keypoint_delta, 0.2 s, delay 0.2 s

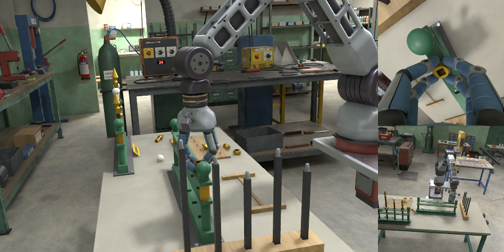R 8 318 803, 1 100 -1, -96 1 28, 4, tips 19 -9 145, 18 11 146, -18 14 145, -18 -12 146. Base. Camera 505, -1 26 96, 100 5 0

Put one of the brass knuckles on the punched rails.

R500505500496499501504499498t500499499i500498497m500496498r500504497
